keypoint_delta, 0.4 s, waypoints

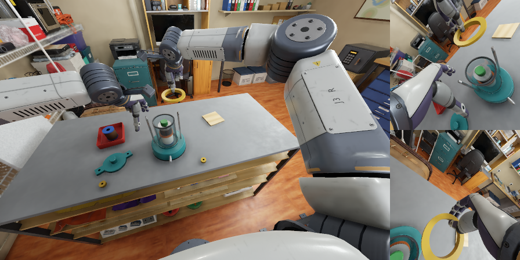R -105 296 568, 0 100 0, -23 0 97, 8, tips 16 35 124, 24 57 125, 6 57 125, -10 43 56, -22 42 51. L -216 339 405, -3 100 1, 2 1 -100, 96, tips 15 13 123, 23 -106 124, 6 -106 126, -10 -41 64, -21 -39 59. Base. Camera 568, 0 71 70, 100 0 0

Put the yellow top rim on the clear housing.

R456516413498499506502500492t502514495i499493497m500494497r500500500l500500500 L386599459464499505547502491t500500500i500500500m500500500r500501502l500500500 B500500500
